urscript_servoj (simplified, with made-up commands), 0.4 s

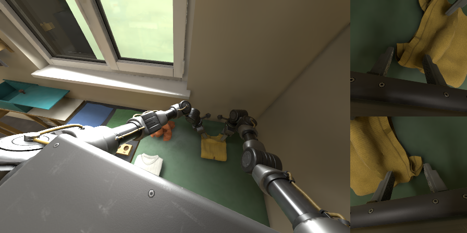R joints 43 -6 0 36 -24 -88 -61, 608 -140 44, -15 9 -98, 99 -1 -15, 58. L joints 44 3 -47 48 -58 -29 38, 577 -10 46, 11 -48 -87, -87 -48 15, 58. Torso joints 899. Base. Head 22 53. Camera 119 28 786, 56 23 -80, 38 -93 0
right: servoj([0.7558, -0.1113, 0.0055, 0.6283, -0.4168, -1.5292, -1.0589])
right: rq_move(121)
left: servoj([0.7720, 0.0525, -0.8231, 0.8430, -1.0087, -0.5144, 0.6565])
left: rq_move(121)
set_torso([0.899])
set_base([0.000, 0.000, 0.0000])
set_head([0.3844, 0.9254])

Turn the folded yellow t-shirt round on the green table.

right: servoj([0.7889, -0.1050, -0.0236, 0.5154, -0.3759, -1.4431, -1.0880])
left: servoj([0.7733, 0.0391, -0.8373, 0.7776, -0.9684, -0.4820, 0.6068])
set_base([0.000, 0.000, 0.0002])
set_head([0.3820, 0.9254])
